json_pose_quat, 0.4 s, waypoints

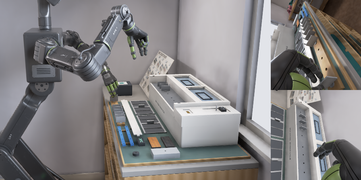R 456 -247 391, 23 -12 -97, 58 82 4, 80, tips 15 -2 124, 23 91 125, 6 95 125, -10 40 66, -22 39 59. L 382 233 67, 41 -8 -91, 1 100 -8, 10, tips 15 -34 124, 23 -59 125, 6 -59 125, -10 -40 66, -21 -39 60. Base. Camera 197 -1763 639, 15 95 -26, 99 -16 1
{"right": {"position": [0.456, -0.247, 0.391], "rotation": [0.129, 0.301, 0.944, -0.023], "gripper": 0.080, "thumb": [0.015, -0.002, 0.124], "index": [0.023, 0.091, 0.125], "middle": [0.006, 0.095, 0.125], "ring": [-0.010, 0.040, 0.066], "little": [-0.022, 0.039, 0.059]}, "left": {"position": [0.382, 0.233, 0.067], "rotation": [0.208, -0.006, 0.977, -0.042], "gripper": 0.010, "thumb": [0.015, -0.034, 0.124], "index": [0.023, -0.059, 0.125], "middle": [0.006, -0.059, 0.125], "ring": [-0.010, -0.040, 0.066], "little": [-0.021, -0.039, 0.060]}, "base": [0.000, 0.000, 0.000]}

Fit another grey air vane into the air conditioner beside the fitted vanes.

{"right": {"position": [0.444, -0.195, 0.354], "rotation": [0.141, 0.258, 0.956, -0.017], "gripper": 0.046, "thumb": [0.015, 0.017, 0.125], "index": [0.024, 0.073, 0.126], "middle": [0.006, 0.076, 0.125], "ring": [-0.010, 0.041, 0.067], "little": [-0.021, 0.039, 0.059]}, "left": {"position": [0.383, 0.234, 0.054], "gripper": 0.001, "thumb": [0.015, -0.038, 0.124], "index": [0.023, -0.053, 0.125], "middle": [0.006, -0.051, 0.125], "little": [-0.022, -0.039, 0.059]}}
